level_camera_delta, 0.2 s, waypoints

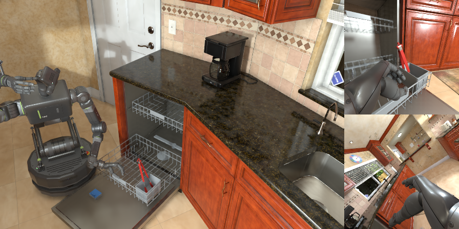R -728 687 1328, 96 10 26, 27 -13 -95, 96, tips 15 -12 123, 21 106 124, 4 106 125, -13 107 122, -28 104 102. L -336 1449 1390, 60 67 -44, -78 36 -52, 16, tips 15 -30 124, 21 -62 125, 4 -62 125, -12 -62 122, -28 -65 109. Camera 1667, 1 55 83, 100 -2 0

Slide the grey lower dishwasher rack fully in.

R500500500 L460523477519503503496t500499500i500501500m501500500r500501500l500501500
